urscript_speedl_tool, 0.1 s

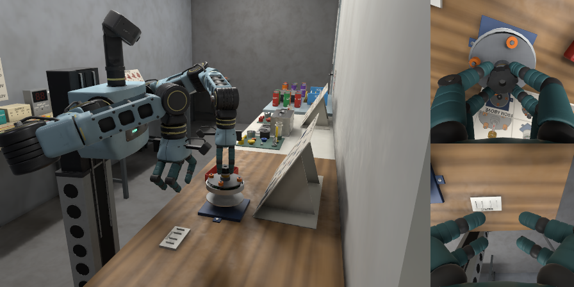R -96 333 703, 0 100 0, -35 0 -94, 37, tips 19 -26 111, 19 26 111, -19 26 111, -19 -26 110. L 31 371 938, 0 100 0, 4 0 100, 19, tips 19 16 130, 19 -19 131, -19 -15 130, -19 19 131. Base. Camera 517, 0 30 96, 100 0 0

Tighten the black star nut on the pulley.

speedl(in_tool([0.000, 0.000, 0.000, 0.00, 0.00, 0.00]), a=5) # right
rq_move(173) # right
set_thumb([0.000, 0.000, 0.000]) # right
set_index([0.000, 0.000, 0.000]) # right
set_middle([0.000, 0.000, 0.000]) # right
set_ring([0.000, 0.000, 0.000]) # right
speedl(in_tool([0.000, -0.003, -0.003, -0.01, 0.00, 1.78]), a=5) # left
rq_move(255) # left
set_thumb([0.000, -0.010, -0.010]) # left
set_index([0.000, 0.020, -0.036]) # left
set_middle([0.000, 0.012, -0.027]) # left
set_ring([0.000, -0.021, -0.026]) # left
set_base([0.000, 0.000, 0.00])
